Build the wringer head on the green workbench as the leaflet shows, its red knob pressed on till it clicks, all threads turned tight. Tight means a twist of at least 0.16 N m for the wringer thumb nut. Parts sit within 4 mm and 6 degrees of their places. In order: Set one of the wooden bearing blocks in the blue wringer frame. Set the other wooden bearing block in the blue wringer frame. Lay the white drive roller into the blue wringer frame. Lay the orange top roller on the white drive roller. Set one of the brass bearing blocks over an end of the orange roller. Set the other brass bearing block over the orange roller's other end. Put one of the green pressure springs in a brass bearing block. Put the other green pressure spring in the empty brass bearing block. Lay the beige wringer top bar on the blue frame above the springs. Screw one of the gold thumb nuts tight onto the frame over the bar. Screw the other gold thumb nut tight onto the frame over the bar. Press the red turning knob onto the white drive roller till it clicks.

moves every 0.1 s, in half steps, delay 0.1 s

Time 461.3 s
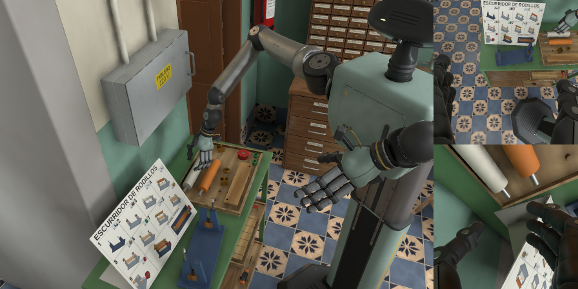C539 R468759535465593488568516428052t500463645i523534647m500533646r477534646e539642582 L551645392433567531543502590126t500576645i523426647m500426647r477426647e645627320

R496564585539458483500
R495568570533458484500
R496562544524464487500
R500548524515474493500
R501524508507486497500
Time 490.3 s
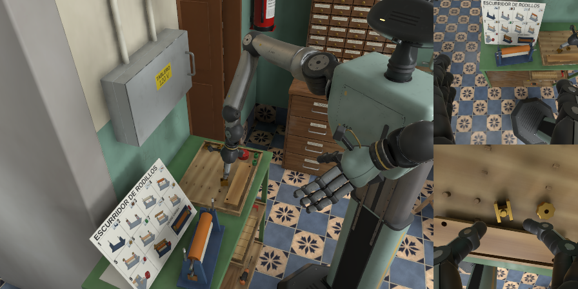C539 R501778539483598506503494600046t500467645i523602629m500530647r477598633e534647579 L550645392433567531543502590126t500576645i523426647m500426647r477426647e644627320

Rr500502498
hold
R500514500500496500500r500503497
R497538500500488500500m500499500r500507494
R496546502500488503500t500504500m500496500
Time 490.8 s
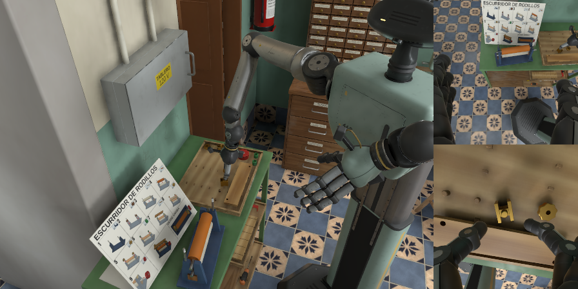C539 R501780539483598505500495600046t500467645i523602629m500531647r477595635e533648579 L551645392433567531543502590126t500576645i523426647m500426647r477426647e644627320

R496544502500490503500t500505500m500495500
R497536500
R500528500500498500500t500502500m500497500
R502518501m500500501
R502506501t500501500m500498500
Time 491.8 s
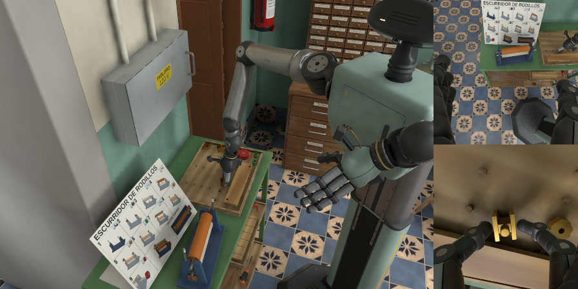C539 R499792539482598504494494600030t500474645i523603629m500522646r477600632e527654573 L551645392433567531543502590126t500576645i523426647m500426647r477426647e644627320

Rt500505500
Rt500502499i500499501m500498499
Rt500506498i500496503m500490497r500501499
Rt500510496i500494505m500483493r500498502
Rt500512495i500494505m500481492r500495504
R503490500t500513496i500494505m500481493r500493505
R503480500i500494505r500493505
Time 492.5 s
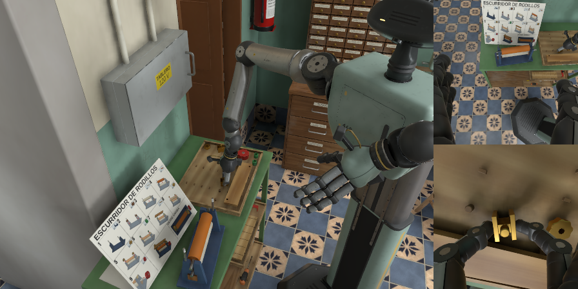C539 R499792539482598504494494600022t500478644i523598633m500518646r477597634e527654573 L550645392433567531543502590126t500576645i523426647m500426647r477426647e644627320

R503466500i500493505r500493504
R503454500i500493504r500493504
R503450500i500493504m500481492r500493504
R503456500i500493504r500493504
R503470500i500493504r500493503
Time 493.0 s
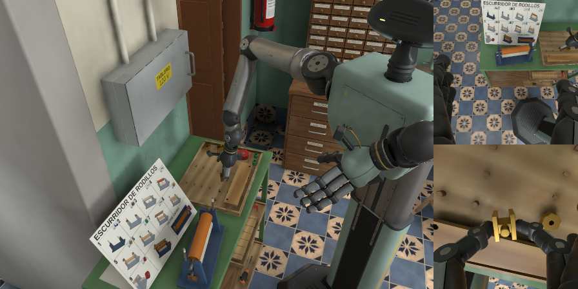C539 R499783539482598504494494600022t500478645i523588640m500518646r477586641e532649577 L550645392433567531543502590126t500576645i523426647m500426647r477426647e644627320

Ri500493504
R501496498r500496502
hold
hold
R503482500500502500500
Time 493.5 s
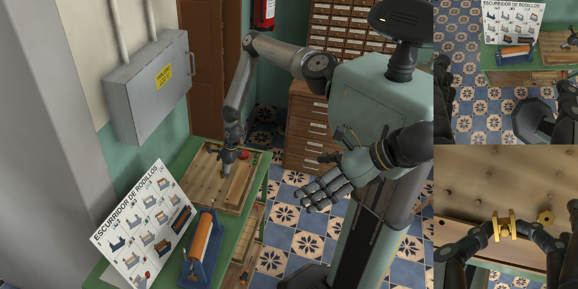C539 R499779539482598504494494600022t500478645i523580645m500518646r477579645e534647579 L550645392433567531543502590126t500576645i523426647m500426647r477426647e644627320

R506458499498504499500
R509432491495506497500e541478525
R513412482493508493500e549480528
R512398469488510489500e548484526
R511396456483512486500
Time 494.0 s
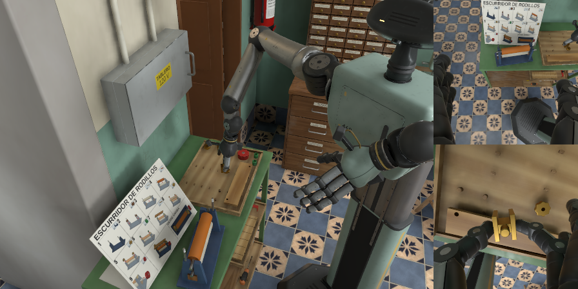C539 R500766538485599502498498600022t500478645i523579645m500518646r477578645e542643584 L550645392433567531543502590126t500576645i523426647m500426647r477426647e644627320

R510404441478512482500
R507414429477510481500
R499424416476510483500
R493438407476508485500
R489452399479508488500
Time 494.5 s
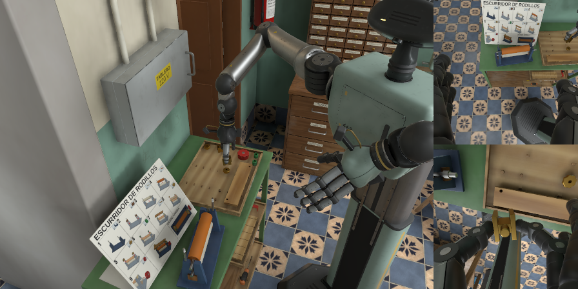C539 R502741520499599483510517598022t500478645i523579645m500518646r477578645e546641586 L550645392433567531543502590126t500576645i523426647m500426647r477426647e644627320

R486464395481506492500
R483474392485506494500
R480484390488506496500
R477494388493506500500
R475500389499504502500
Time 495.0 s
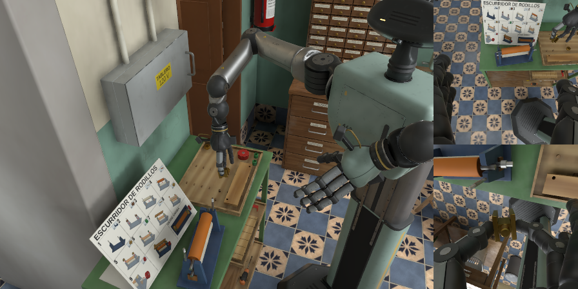C539 R497733491504595468518531594022t500478645i523579645m500518646r477578645e530644576 L550645392433567531543502590126t500576645i523426647m500426647r477426647e644627320

R473506390504504505500e412512410
R470512390509504509500e412506393
R469518392513504509500e416510377
R470522393517504510500
R470528398520504509500
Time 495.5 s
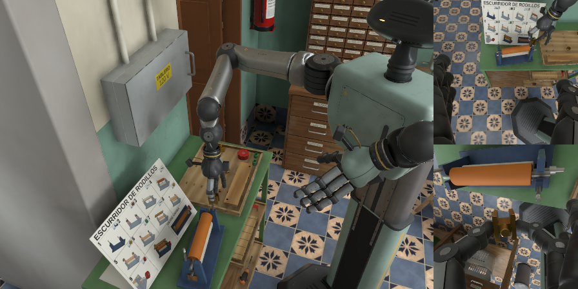C539 R488736461499596473520526594022t500478645i523579645m500518646r477578645e506647550 L550645392433567531543502590126t500576645i523426647m500426647r477426647e644627320

R468532396524504512500
R467536398525504513500
R467540401527504514500
R470546408525504513500e505504317
R471548416524502512500e523500325
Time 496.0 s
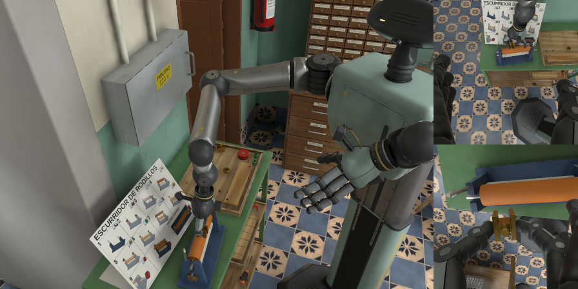C539 R479746433489599496522507597022t500478645i523579645m500518646r477578645e495651506 L550645391433567531543502590126t500576645i523426647m500426647r477426647e645627320

R475540435517502510500
R485536462513502506500
R492524487507500505500
hold
hold
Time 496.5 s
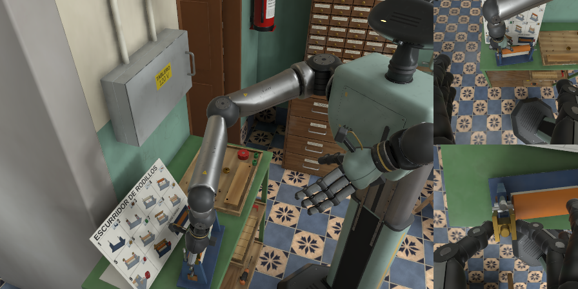C539 R473757417482598511523493597022t500478645i523579645m500518646r477578645e501654475 L551645391433567531543501590126t500576645i523426647m500426647r477426647e645627320

hold
hold
R502498501
hold
R500500503
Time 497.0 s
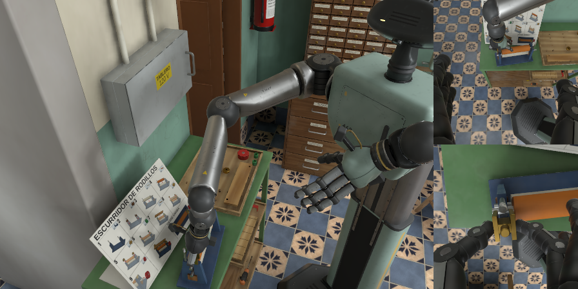C539 R473757418482598511523494597022t500478645i523579645m500518646r477578645e501654475 L551645391433567531543502590126t500576645i523426647m500426647r477426647e645627320

hold
hold
hold
hold
R500498503
R497500505
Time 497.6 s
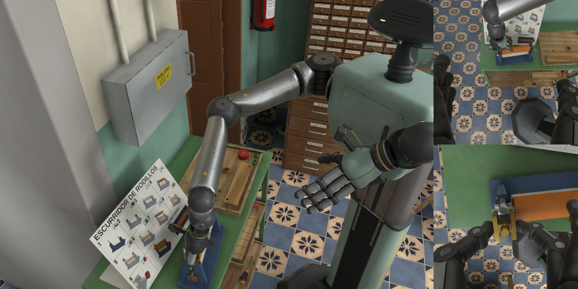C539 R473757418482598511523494597022t500478645i523579645m500518646r477578645e501655475 L551645391433567531543502590126t500576645i523426647m500426647r477426647e645627320

R494502508
R493502507
R494504505499500502500
R498508503
R502510504
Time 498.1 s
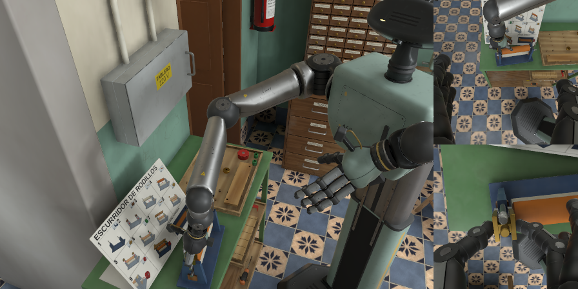C539 R471759418481598511523494597022t500478645i523579645m500518646r477578645e501655475 L551645391433567531543502590126t500576645i523426647m500426647r477426647e645627320

R502508504
R500508503
R498508503
R500506503
R500504503
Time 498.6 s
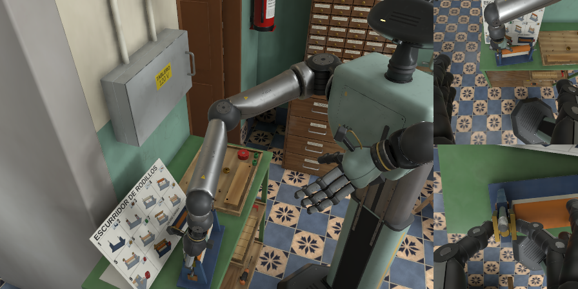C539 R470762419481598511523494597022t500478645i523579645m500518646r477578645e502657474 L551645391433567531543502590126t500576645i523426647m500426647r477426647e645627320

hold
hold
hold
R500502503t500510497i500499500m500486495
Rt500503499i500499500m500495499
Rt500499500i500501500m500500501
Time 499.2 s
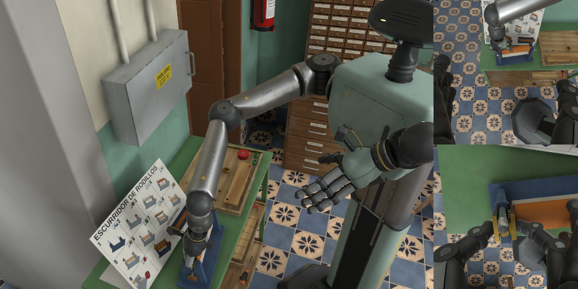C539 R470762419481598511523494597022t500478645i523579645m500518646r477578645e502657474 L551645391433567531543502590126t500576645i523426647m500426647r477426647e645627320

Ri500501500m500501500
hold
Rt500500499m500502500
Rt500498499m500504500
Rt500494500i500507496m500509501r500508496
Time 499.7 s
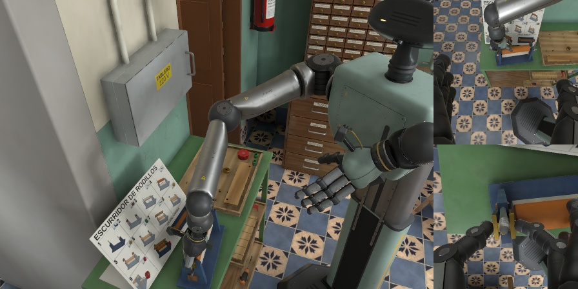C539 R470762418481598511523494597025t500475645i523580645m500518646r477578645e502657474 L551645391433567531543501590126t500576645i523426647m500426647r477426647e645627320

Rt500493500i500513493m500511501r500514492
Rt500496500i500514492m500512501r500517489
R502498504t500499500i500512492m500511501r500513491
R502490504t500501500m500509501r500511492
R502478504i500504496
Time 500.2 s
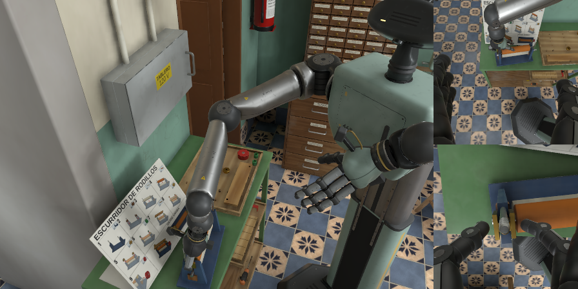C539 R470762418481598511523494597040t500470645i523594636m500528646r477594636e502657474 L551645391433567531543501590126t500576645i523426647m500426647r477426647e645627320

R500460503i500504496m500498500r500505496
R502446504498502499500m500495500r500503497
R504436508492518501500i500507494m500494500
R507434515483536503500e481462548
R514440529473548503500e475462573
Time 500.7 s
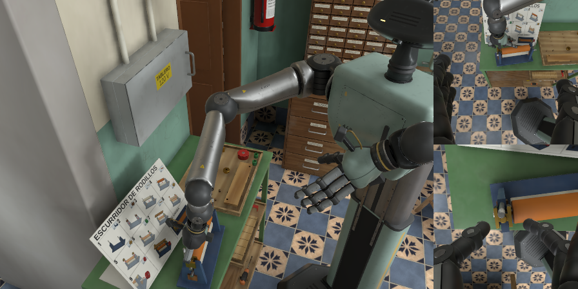C539 R471751419481598509528497596040t500471645i523596635m500529646r477602630e499651479 L551645391433567531543501590126t500576645i523426647m500426647r477426647e645627320

R520450541467554501500e477476599
R524462549462556498500
R524470556461556497500i500502498
R524480563460554494500
R527488568461552492500
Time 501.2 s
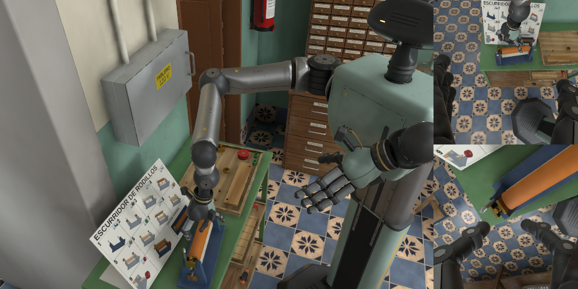C539 R475739429479597488570523567038t500471645i523601631m500527646r477602629e494646508 L551645391433567531543502590126t500576645i523426647m500426647r477426647e645627320

R529494577461552489500
R530500585463552486500i500503497
R532504596464554485500
R532508604468554482500
R530514610472552480500
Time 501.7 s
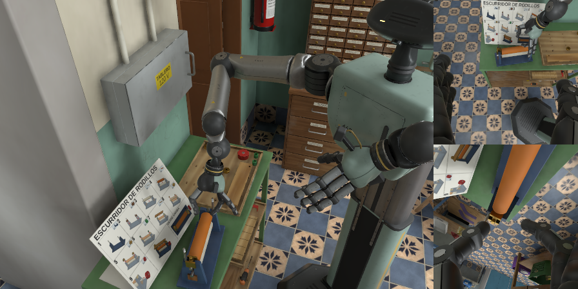C539 R483738450477591465595529514038t500471645i523601631m500527646r477602629e505651548 L551645392433567531543501590126t500576645i523426647m500426647r477426647e645627320

R528518613478550482500
R527522615484546484500
R525524613490542483500
R523524612496540485500
R522526614500540486500
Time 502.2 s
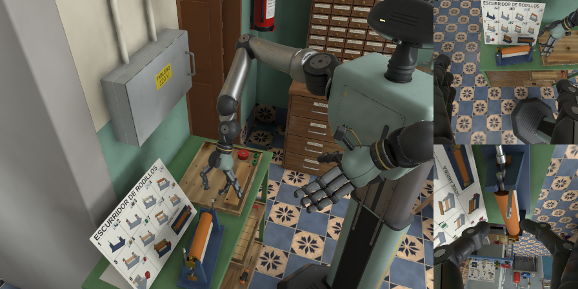C539 R490743481474588460593512465038t500471645i523601631m500527646r477602629e529647576 L551645392433567531543502590126t500576645i523426647m500426647r477426647e644627320

R519526612505538486500
R518528613508534489500
R516528612510532490500
R513528610511532488500
R513530612511532488500
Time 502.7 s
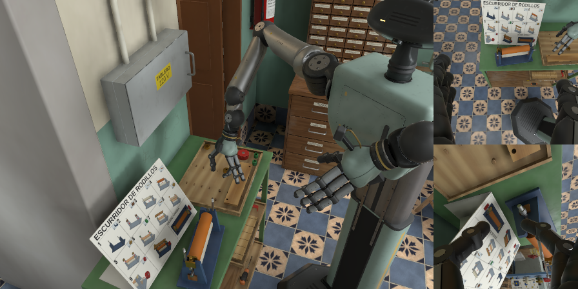C539 R495751513473593474576504435038t500471645i523601631m500527646r477602629e545639585 L551645392433567531543502590126t500576645i523426647m500426647r477426647e644627320

R511530613510530490500e531490512
R509530615510528490500
R508530613510526490500
R508532613509524491500
R506532612505522493500
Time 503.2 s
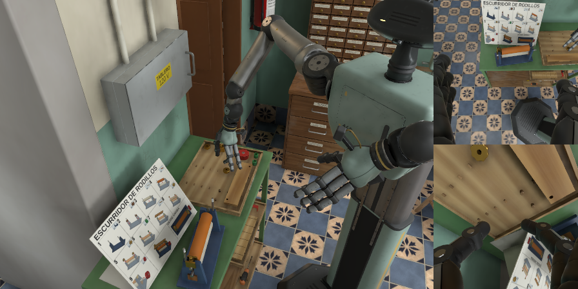C539 R497760544478597490556504417038t500471645i523601631m500527646r477602629e552635588 L551645392433567531543502590126t500576645i523426647m500426647r477426647e644627320

R502532614502522494500
R503532613500522493500e503508502
R502532612499520494500
R501532613495518497500
R502532612493518495500
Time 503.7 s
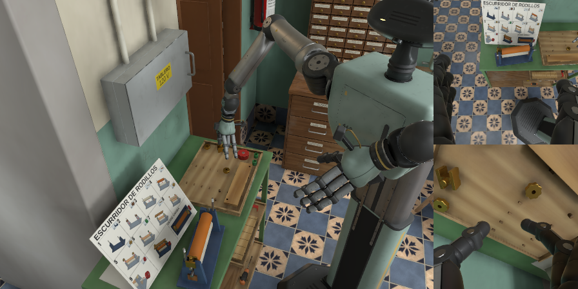C539 R498769575483598495538502407038t500471645i523601631m500527646r477602629e553635588 L550645392433567531543502590126t500576645i523426647m500426647r477426647e644627320

R498530599494518498500
R497526577494516498500
R500518552496512499500
R501508526497506500500
hold
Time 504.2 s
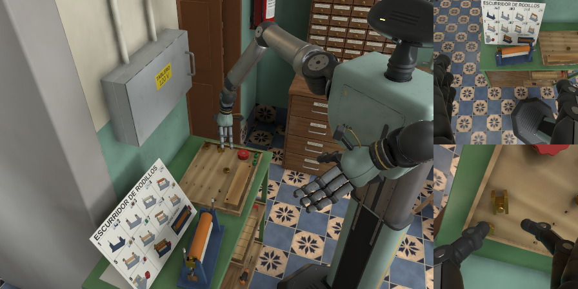C539 R497777599485598491523495403038t500471645i523601631m500527646r477602629e546641586 L550645392433567531543502590126t500576645i523426647m500426647r477426647e644627320

hold
hold
hold
hold
hold
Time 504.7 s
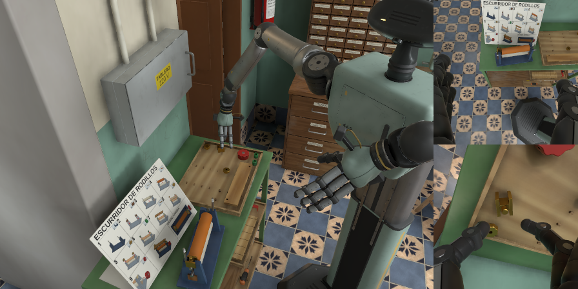C539 R497778600484598491523494403038t500471645i523601631m500527646r477602629e546641586 L551645392433567531543502590126t500576645i523426647m500426647r477426647e645627320

R504496498
R504496498
hold
hold
hold
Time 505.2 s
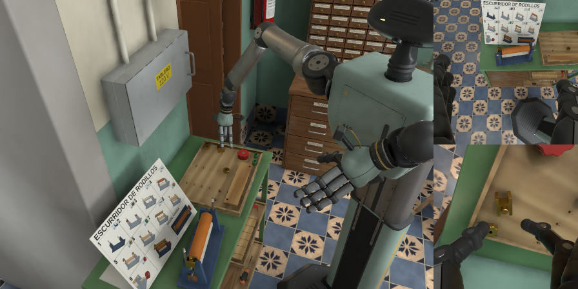C539 R497777600484598491523495403038t500471645i523601631m500527646r477602629e546641586 L551645392433567531543502590126t500576645i523426647m500426647r477426647e645627320

R498522499500502500500e471514489
R497544498e451530475
R500548497e451536475
R500540500e463534476
R500534500
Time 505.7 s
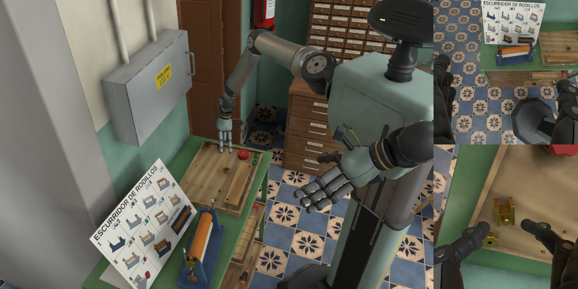C539 R496786600485598491522494403038t500471645i523601631m500527646r477602629e538646582 L550645392433567531543502590126t500576645i523426647m500426647r477426647e644627320

R500526500502502501500
R503514500
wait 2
Rt500501500i500502498m500499500
Rt500505500m500495500
hold
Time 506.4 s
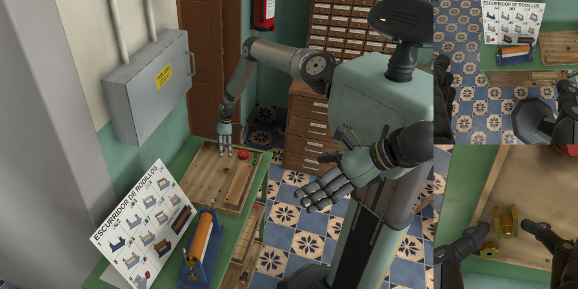C539 R496791599484598491521495402038t500471645i523601631m500527646r477602629e534652578 L550645392433567531543502590126t500576645i523426647m500426647r477426647e645627320

Rm500495500
Rt500504500m500495500
Rt500504500
R503498500t500504500m500501500
Rt500502500m500496499r500500501
Rt500506498i500500499m500488496r500498502
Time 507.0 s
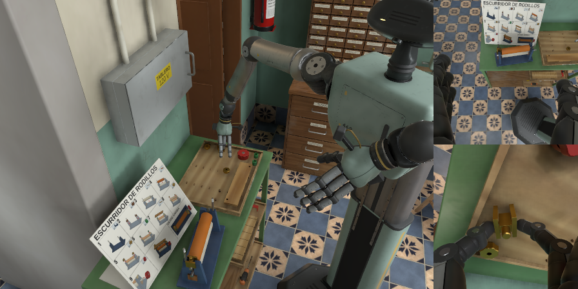C539 R496791599484598491521495402026t500477645i523600632m500521647r477602629e534652578 L550645392433567531543502590126t500576645i523426647m500426647r477426647e645627320

Rt500510496i500497503m500481493r500494505
R503496500t500511496i500494505m500482493r500494505
R503486500t500512496i500494504m500481493r500494505
R501474498i500494504r500494505
R501462498i500495503m500482493r500493505
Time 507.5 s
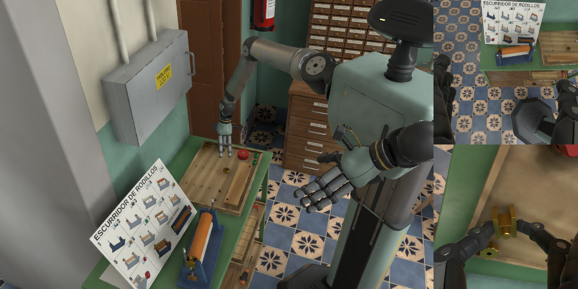C539 R496791599484598491521495402022t500479644i523594636m500518646r477597634e534651579 L550645392433567531543502590126t500576645i523426647m500426647r477426647e645627320

R503452500i500493504r500493504e521462515 Le496500502
R503450500i500493504r500493504e520460514
R503456500i500493504r500493504
R498472496i500494503r500493504
Rr500493504
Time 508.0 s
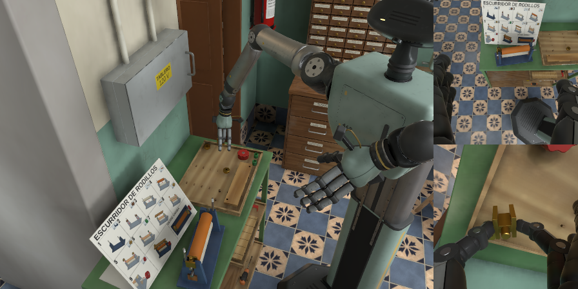C539 R496780600484598492521495402022t500478644i523584642m500518646r477587641e540641583 L551645392433567531543502590126t500576645i523426647m500426647r477426647e644627320

Ri500496502r500494503
hold
R502496497
R498486482502506504500
R491474461504512508500
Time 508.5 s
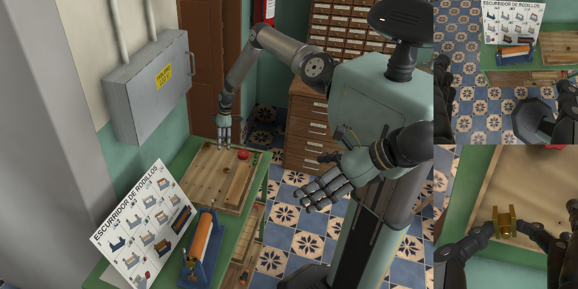C539 R496779599484598491521495402022t500478644i523579645m500518646r477579645e541640583 L550645392433567531543502590126t500576645i523426647m500426647r477426647e644627320

R483464434505514511500
R478458413506516516500
R475456401505516521500
R472456397502514521500
R474458395498512523500
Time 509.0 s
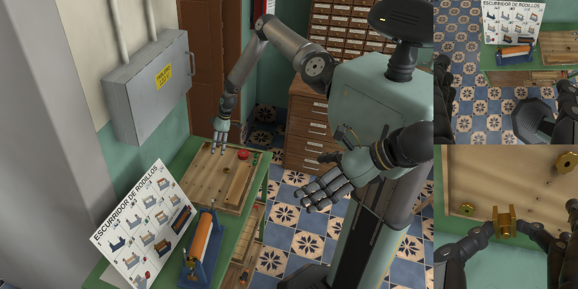C539 R490770581471596499508501400022t500478644i523579645m500518646r477579645e547633586 L551645392433567531543502590126t500576645i523426647m500426647r477426647e644627320

R476460395495512524500e509502504
R478462393492510521500e503510502
R479464395489508519500
R482466391486506520500
R483468392484506518500
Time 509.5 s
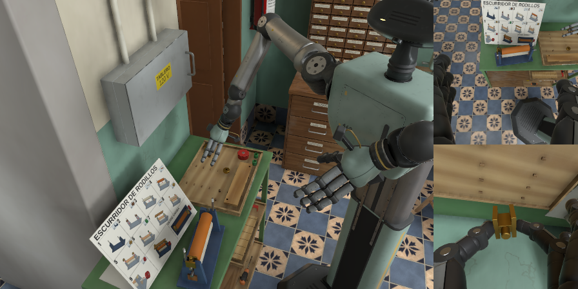C539 R482760552453588498497497400022t500478644i523579645m500518646r477579645e548633586 L550645392433567531543502590126t500576645i523426647m500426647r477426647e644627320

R483470392484504513500
R485474389481504509500
R489476391482504504500
R493478389483502500500
R495482386486502492500
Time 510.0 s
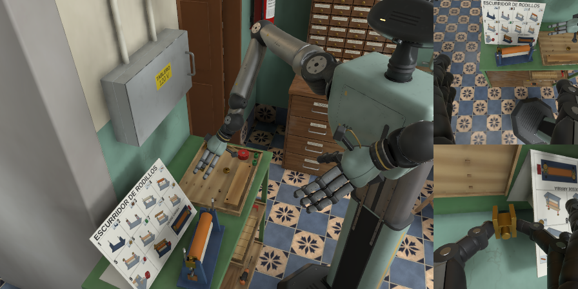C539 R477752522443581488494481402022t500478644i523579645m500518646r477579645e541639583 L550645392433567531543502590126t500576645i523426647m500426647r477426647e644627320

R499488384490502486500
R502494384496502478500
R508502388502504470500
R515510396512506462500e392552382
R519520408522506459500
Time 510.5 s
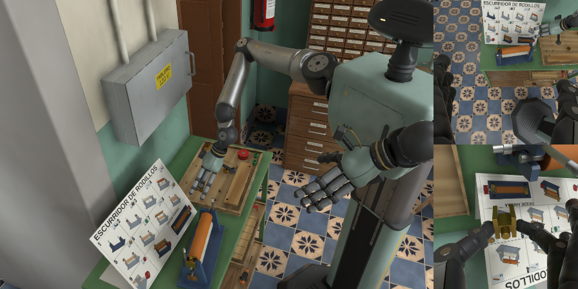C539 R477751490457588483487475404022t500478644i523579645m500518646r477579645e523652570 L550645392433567531543502590126t500576645i523426647m500426647r477426647e644627320

R519522435522504466500
R522526459516504477500
R516516484508502489500
hold
R504498505501500498500
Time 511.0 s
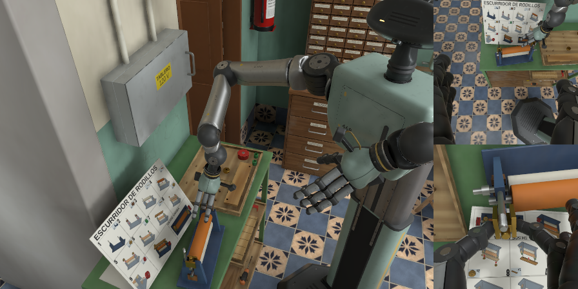C539 R481757474480598498480494402022t500478644i523579645m500518646r477579645e506660545 L550646391433567531543501590126t500576645i523426647m500426647r477426647e644627320

hold
hold
hold
hold
R506498499
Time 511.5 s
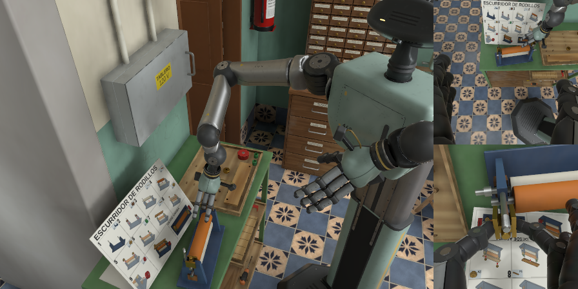C539 R481757475481598498480494402022t500478644i523579645m500518646r477579645e505660545 L550645392433567531543502590126t500576645i523426647m500426647r477426647e644627320

R510500500
R511502498502500501500
R510504497
R506508499
R503510500
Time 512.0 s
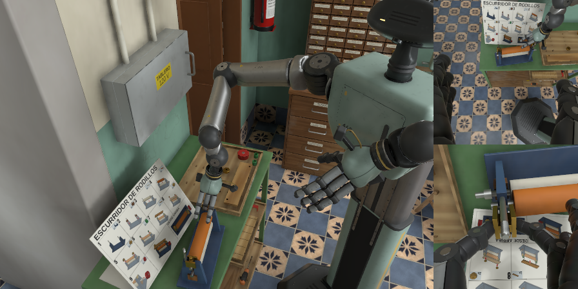C539 R483758474481598499479495402022t500478644i523579645m500518646r477579645e505661544 L551645392433567531543502590126t500576645i523426647m500426647r477426647e645627320

R502510501
R502508501
R502508501
R500508503
R500506503
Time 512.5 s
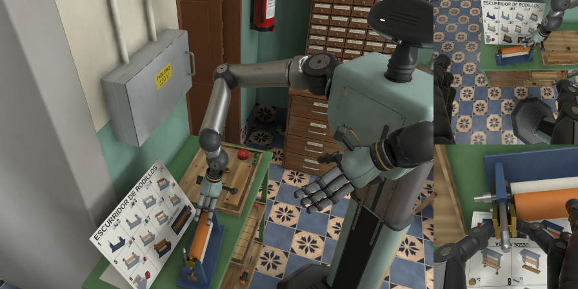C539 R483761474481598499479495402022t500478644i523579645m500518646r477579645e505662543 L551645392433567531543502590126t500576645i523426647m500426647r477426647e644627320

R502504501
hold
hold
R500500500
Rt500510496i500499500m500486495r500499500
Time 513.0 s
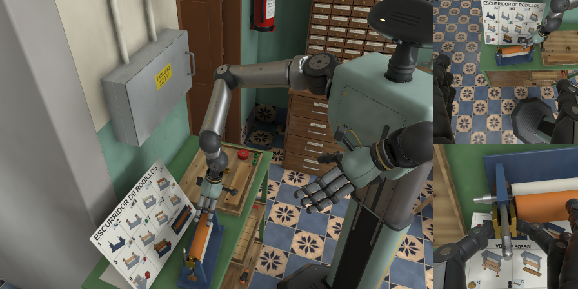C539 R483762474481598499480495402022t500478644i523579645m500518646r477579645e505663543 L551645392433567531543502590126t500576645i523426647m500426647r477426647e644627320

Rt500504499m500495499
R502500501t500499500i500501500m500501500r500501500
Ri500501500r500501500
Rm500501500
Rt500500499m500502500
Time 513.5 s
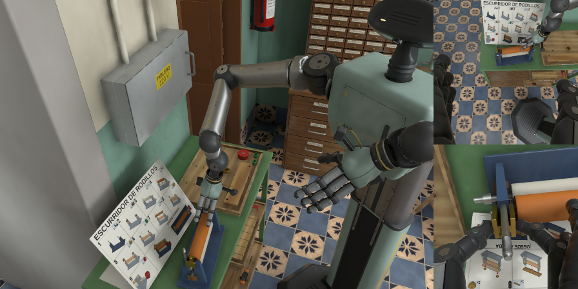C539 R483763474481598499480495402025t500476645i523579645m500519646r477579645e505663543 L551645392433567531543502590126t500576645i523426647m500426647r477426647e644627320

Rt500498500m500504501
Rt500495500i500507496m500509501r500507497
Rt500494500i500513492m500510501r500514492
Rt500497500i500514492m500511501r500514492
Ri500515490m500509501r500512492
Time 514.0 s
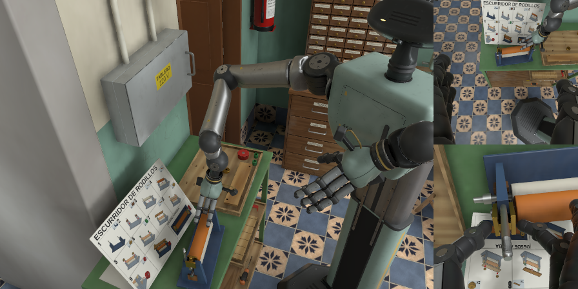C539 R482763474481598499480495402033t500472645i523584642m500523646r477585642e505663543 L551645392433567531543502590126t500576645i523426647m500426647r477426647e644627320

R502490501i500512491r500510493
R502480501m500505501
R503462500i500505496m500499500r500505496
R504448501500498500500t500501500m500499500r500504496
R507432505502488501500t500504500m500495500
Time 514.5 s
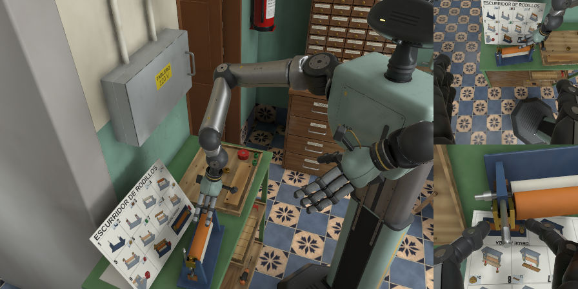C539 R482758474481598499480495402043t500471645i523601630m500532647r477600632e505661544 L550645392433567531543502590126t500576645i523426647m500426647r477426647e644627320

R512422514502474501500m500495500e504458525
R531428536498458503500m500495500e528452564
R549444559491444506500m500495500e564454607
R560474577489438509500t500503500m500495499r500504497
R565498585489436512500t500501500m500499500r500504496
